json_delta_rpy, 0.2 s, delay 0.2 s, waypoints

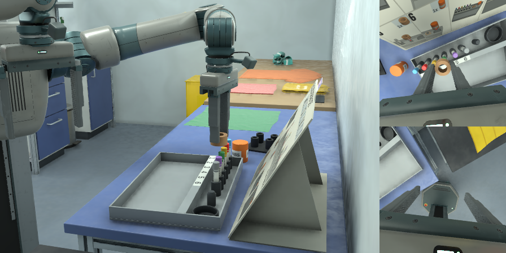R 442 25 229, 0 0 -100, 0 -100 0, 128. L 470 457 137, -1 1 -100, 44 -90 -1, 43. Base. Camera 1331 -247 472, -79 56 -27, 58 81 -1

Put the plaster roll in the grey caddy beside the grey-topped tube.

{"right": {"position": {"x": -0.3, "y": -0.1, "z": 0.0}, "rotation": {"roll": 0.1, "pitch": 0.0, "yaw": 0.0}}, "left": {"position": {"x": 47.9, "y": -47.8, "z": -0.6}, "rotation": {"roll": -0.4, "pitch": -0.7, "yaw": 7.5}, "grip": 0.30}}
